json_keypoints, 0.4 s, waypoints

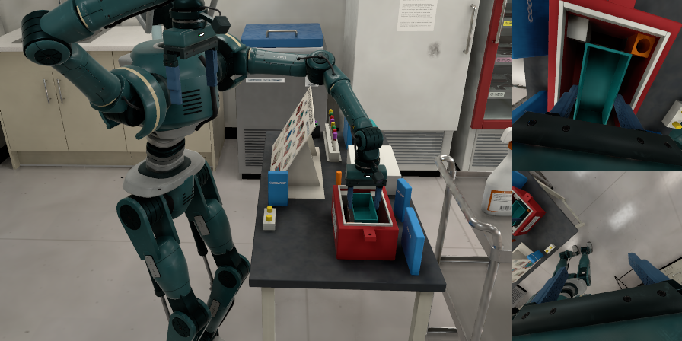R 345 -335 571, 0 0 -100, 0 -100 0, 110. L 565 142 107, 0 -1 -100, -91 -42 0, 65. Base. Camera 915 -1107 880, -44 77 -46, 88 48 -2
{"right": {"points": [344.8, -335.0, 690.7, 344.8, -270.0, 570.7, 344.7, -400.0, 570.7]}, "left": {"points": [565.1, 143.2, 227.5, 526.7, 124.5, 107.5, 604.1, 160.4, 107.4]}, "base": [0.0, 0.0, 0.000]}

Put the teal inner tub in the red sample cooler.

{"right": {"points": [344.8, -334.9, 690.5, 344.9, -269.8, 570.5, 344.8, -399.8, 570.5]}, "left": {"points": [566.0, 144.6, 206.7, 530.7, 127.4, 86.7, 601.9, 160.4, 86.7]}}
